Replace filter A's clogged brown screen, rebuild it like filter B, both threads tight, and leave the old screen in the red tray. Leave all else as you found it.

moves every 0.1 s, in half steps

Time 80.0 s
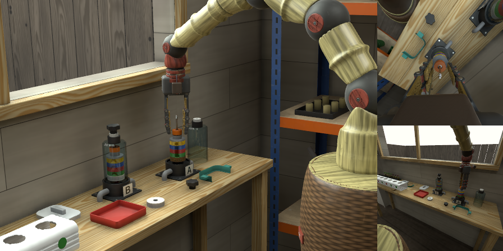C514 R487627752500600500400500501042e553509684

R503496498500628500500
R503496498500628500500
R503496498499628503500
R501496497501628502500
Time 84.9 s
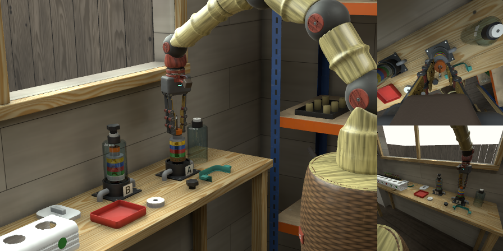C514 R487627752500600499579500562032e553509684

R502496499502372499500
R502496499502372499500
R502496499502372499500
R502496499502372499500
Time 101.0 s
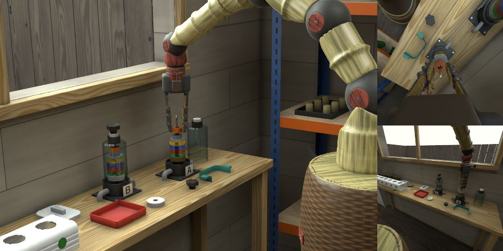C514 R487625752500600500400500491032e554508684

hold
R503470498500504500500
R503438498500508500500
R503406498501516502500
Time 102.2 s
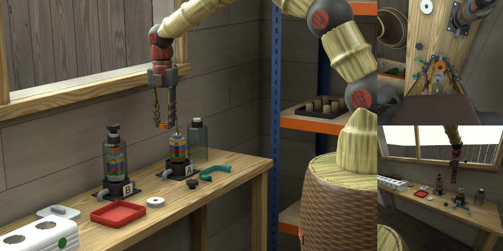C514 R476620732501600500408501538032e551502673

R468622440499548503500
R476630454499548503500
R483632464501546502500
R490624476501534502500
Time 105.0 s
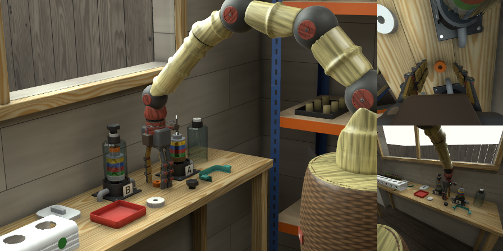C514 R471663723500600500430500571072e537524677

R501480497
R501456497
R503434501499524503500
R507426503495556508500
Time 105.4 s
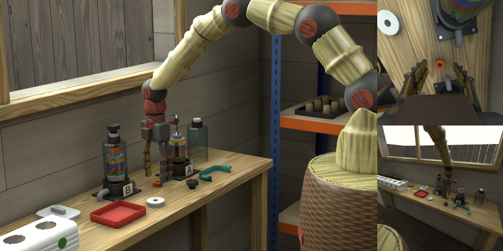C514 R471657723499600500433500574072e539520675

R507428507494586513500
R505438509493600516500
R506446510494606518500
R505448511497608518500
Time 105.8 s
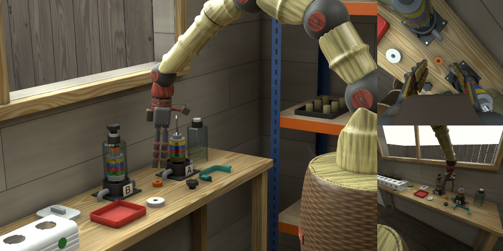C514 R472645725489599500492499600072e546510674

R507448515502606518500
R508452514505602516500
R509456515507596512500
R509458515509590511500
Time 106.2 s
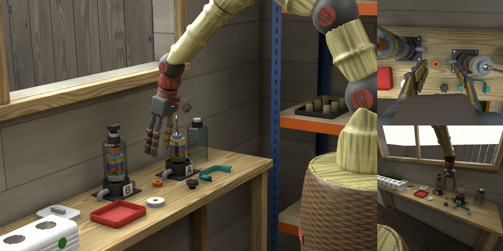C514 R473635728482597514560500580072e552502669

R508460516509586511500
R510460517510584508500
R511462519513584506500
R515464521514586503500
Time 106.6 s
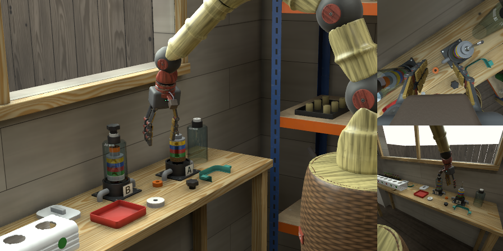C514 R475628732489595529594500533072e552499664

R518468526515594502500
R523476533516600500500
R526498538517602497500
R530524541514590496500
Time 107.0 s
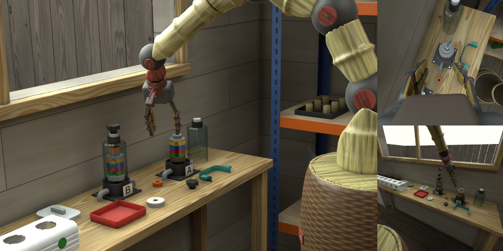C514 R478624739513591539595500468072e546505664

R531554540509558495500
R532572537505526497500
R530580533
R527576528
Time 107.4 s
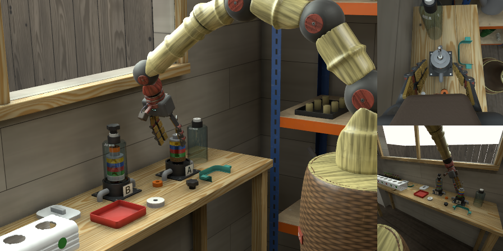C514 R484638747526589537582500443072e540517672

R522564524
R516548518
R508524509
hold
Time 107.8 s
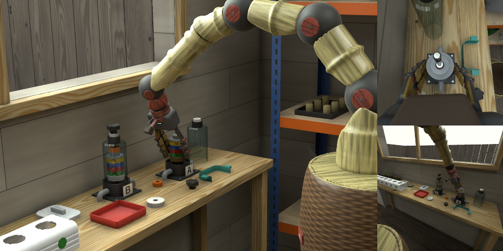C514 R487649751526589537583500444072e539524675

hold
hold
R503496498500500500468
hold
hold
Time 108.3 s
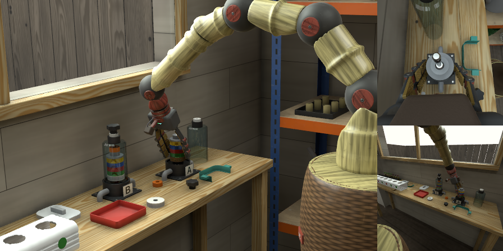C514 R487649751526589538583500444072e539523676

hold
hold
hold
hold
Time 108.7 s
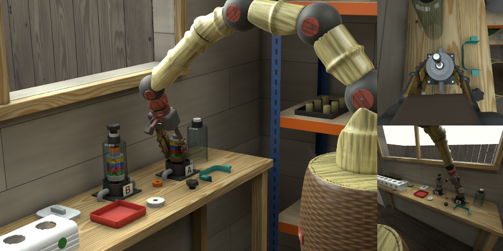C514 R487649751526589538583500444054e539523676

hold
hold
hold
hold
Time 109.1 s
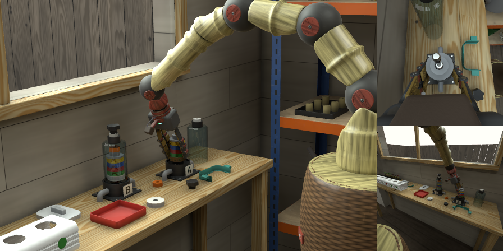C514 R487649751526589538583500444053e539523676

hold
hold
R502480499
R502456499
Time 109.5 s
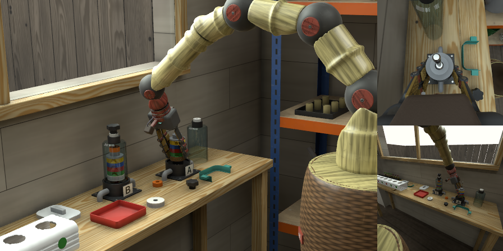C514 R487647751526589538583500444053e539523675

R502424499
R502400499
R503382498
R502370496
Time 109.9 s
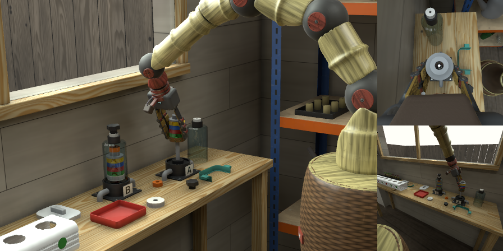C514 R487628751525589538583500444053e543513672

R502372496
R501382497
R502406496
R500424493
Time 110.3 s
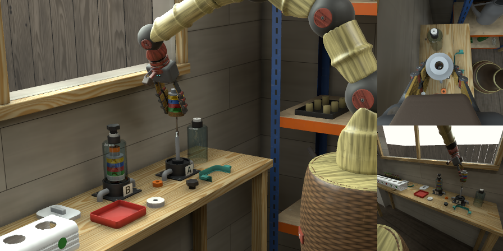C514 R487607751525589538583500444053e548503669

R495448480500498500500
R487466463500496500500
R477486439500490500500
R467502419500482500500
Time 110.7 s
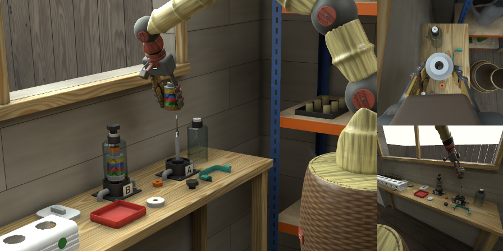C514 R483602743523589539585500448053e550499664

R460520400500470500500
R456532389500462500500
R452542384500456500500
R451548382498456501500
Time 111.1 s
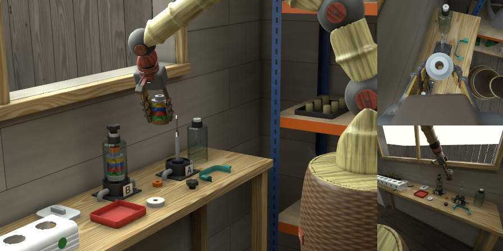C514 R474610721512589544596500473053e549496653

R450552383498456501500
R450554383498456501500
R451556385500454500500
R452556384498454501500
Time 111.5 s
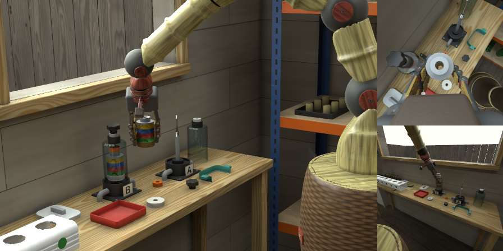C514 R463622698499589546600500504053e547497643

R453558385498454501500
R452560387498454501500
R453560388498456501500
R454560390498458501500
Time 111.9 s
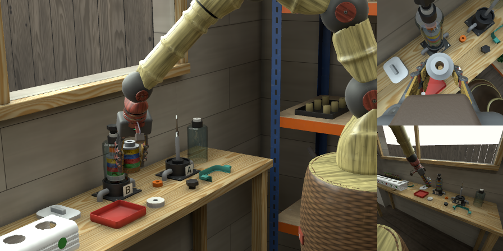C514 R454634675485589543594500534053e543501634

R458554401500464500500
R464548414500474500500
R472538435498486501500
R481526453498494501500
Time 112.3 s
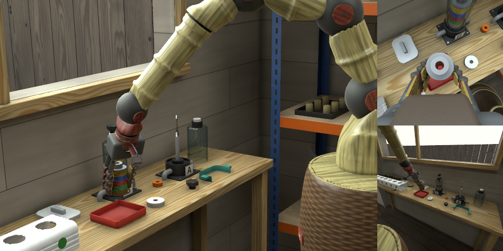C514 R447644658478589540588500548053e538507627

R491514473498496501500
hold
hold
hold
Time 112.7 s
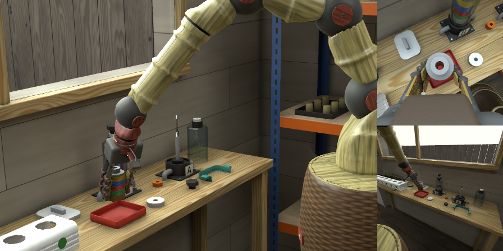C514 R446645656478589539587500550053e536508625

hold
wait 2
R501496502
R502496503
hold
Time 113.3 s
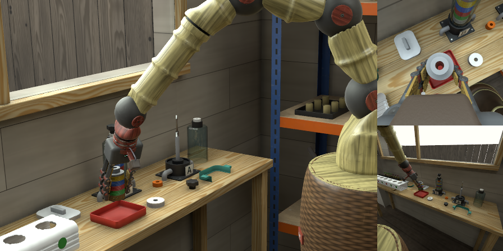C514 R446646656478589539587500550053e536508626

hold
hold
R507516503
R511536503
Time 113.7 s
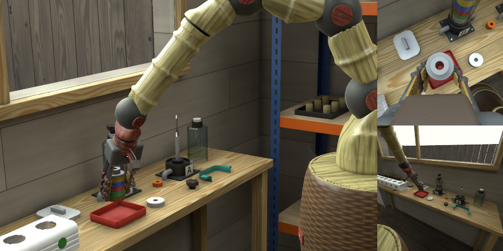C514 R446648657478589539587500549053e536509626

R512554504
R507554503
R505544501
R503528501
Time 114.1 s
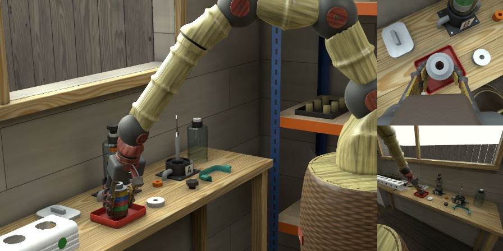C514 R447658657478589540587500549053e533516626

R503516501
R503512501
hold
R503500501
hold
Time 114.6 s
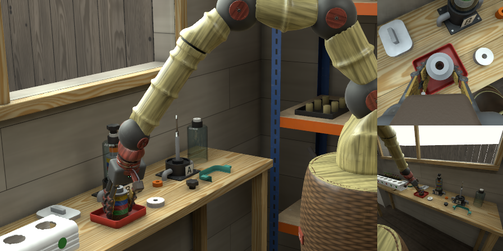C514 R447660657478589539587500550053e532518626

hold
R503496501
hold
hold
hold
R501498502500500500513
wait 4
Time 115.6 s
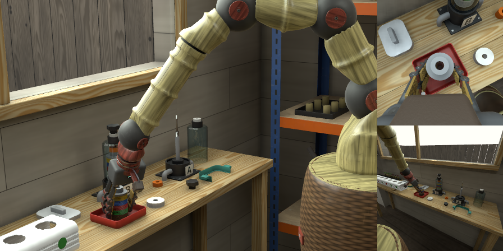C514 R447661657478589539587500550060e532518626

R503496501
hold
hold
R504488495
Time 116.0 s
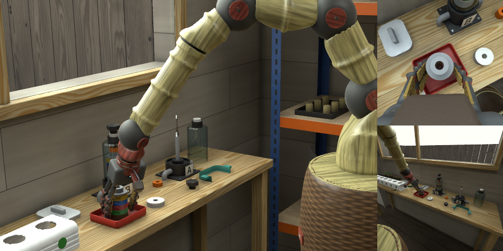C514 R447661657478589540587500550066e532518626

R511466487
R518438472
R525408461
R531394458500504500500
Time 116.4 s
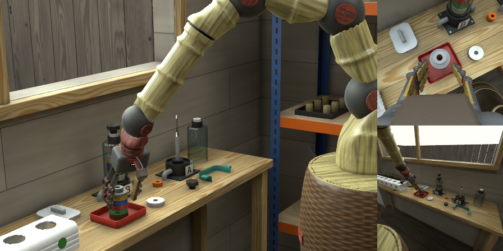C514 R451647651477589540587500550066e537510623

R533398470500510500500
R539422495499522498500
R544448534499536498500
R552474569499550498500
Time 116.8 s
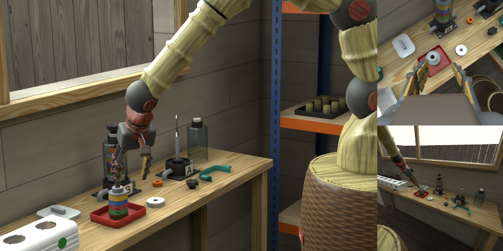C514 R458633652484589543594501533066e546499622

R559504604499564498500
R560528618499572498500
R554550615499574498500
R542558592500562500500
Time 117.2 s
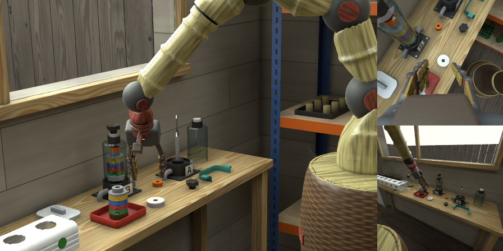C514 R469640674506590544599500486066e542504631

R528560560502540499500
R517546532503520501500
R509524511
hold
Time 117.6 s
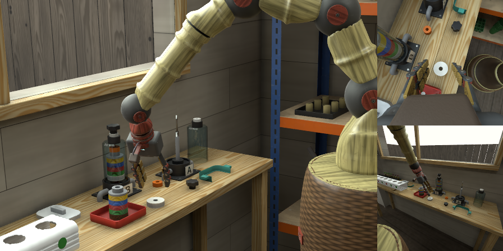C514 R472648680513589543596500472066e537511636

hold
hold
hold
hold
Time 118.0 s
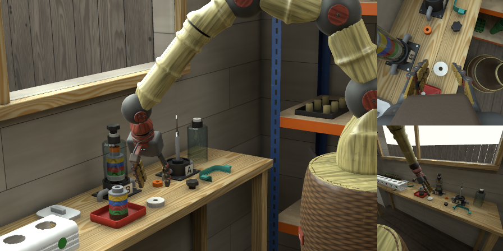C514 R472648680512589544596500472066e537511636

R502518499500500500510
R502540499
R502556499
R500550500
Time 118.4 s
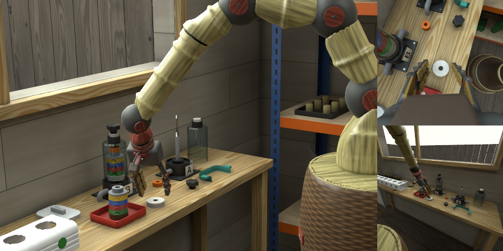C514 R471656680513589544596500472067e534516637

R503536501
R504520500
R502506499
hold
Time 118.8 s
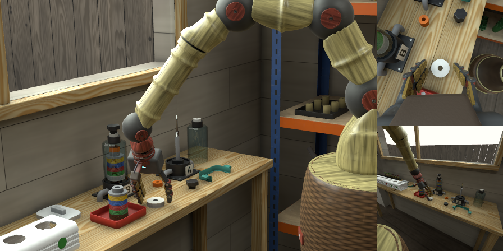C514 R472661680513589544596500472076e532519637

hold
hold
R503498501500500500464
hold
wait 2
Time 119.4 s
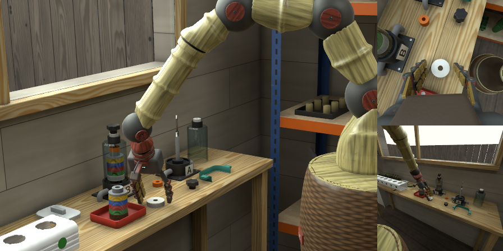C514 R472661680513589544596500472076e532520637

R502496499
hold
hold
hold
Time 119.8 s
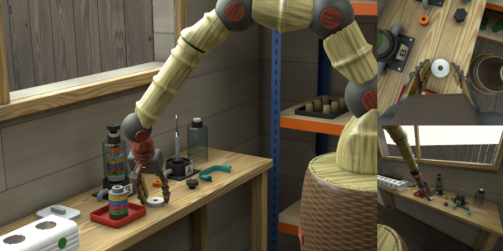C514 R472661680513589544596500472053e532520637

hold
hold
hold
hold
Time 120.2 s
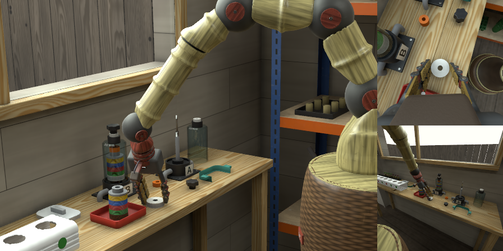C514 R472661680513589544596500472053e532520637

hold
hold
R502484499
R503462501
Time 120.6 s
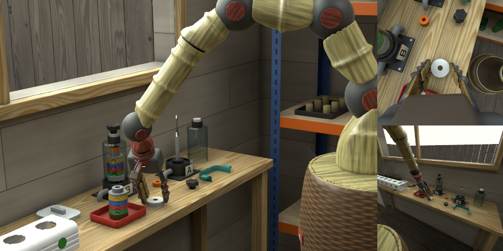C514 R472660680513589544596500473052e532519637

R502434508500502500500
R507412519500504500500
R512398539500508500500
R518390564500512500500
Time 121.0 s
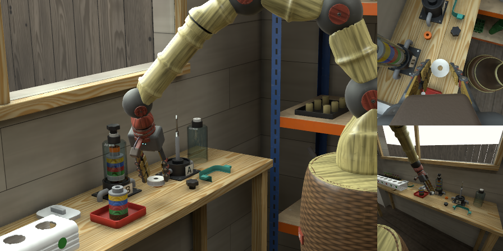C514 R473642685513589543595501469052e538510638

R522392585499516498500
R526400599499516498500
R526410608502516499500
R527416613502516499500
